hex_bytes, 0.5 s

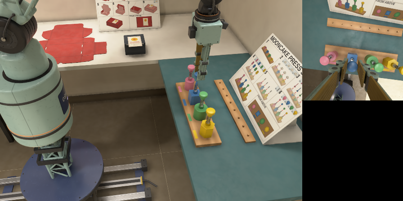R 203 641 882, 2 100 0, 13 -1 -99, 32. Base. Camera 1627, 0 67 74, 100 0 0

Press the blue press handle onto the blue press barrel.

7E67F685A800800800DE2800800800
